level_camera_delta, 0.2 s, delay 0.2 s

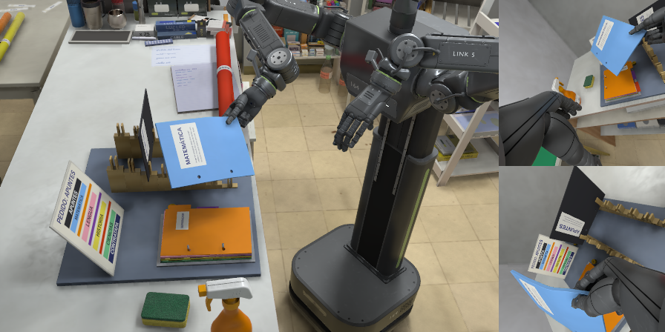R -43 725 992, -40 5 -92, -56 78 28, 0, tips 12 34 104, 20 46 106, 5 46 105, -8 36 47, -19 35 43. L 236 684 894, 0 100 0, 80 0 60, 81, tips 13 10 103, 18 -89 104, 3 -90 105, -11 -90 102, -24 -88 86. Base. Camera 990, 1 66 75, 100 -1 0

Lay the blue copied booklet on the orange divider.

R523571442477521474500t509542468i494477486m499478484r500500500l500500500 L501500500500500500500
